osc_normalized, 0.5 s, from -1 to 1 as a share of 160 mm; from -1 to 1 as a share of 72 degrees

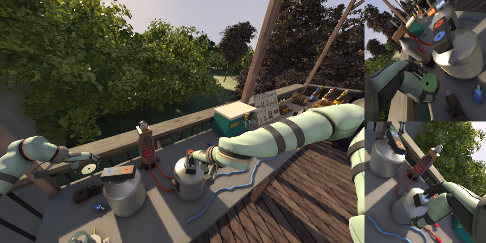R 379 -141 273, 0 0 -100, 93 36 0, 63, tips 12 1 104, 20 77 105, 5 77 106. L 535 305 198, 0 -1 -100, -53 85 0, 45, tips 13 -10 105, 20 -68 106, 5 -67 105. Base. Camera 114 -17 666, 83 -19 -53, -21 -98 1

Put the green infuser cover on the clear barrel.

[0.001, -0.008, -0.002, 0.000, 0.000, 0.000, -0.57, 0.000, 0.000, 0.000, 0.000, 0.000, 0.000, 0.000, 0.000, 0.000, 0.000, -0.008, 0.002, 0.000, 0.000, 0.000, 0.24, 0.000, 0.000, 0.000, 0.000, 0.000, 0.000, 0.000, 0.000, 0.000, -0.093, -0.226, 0.159]
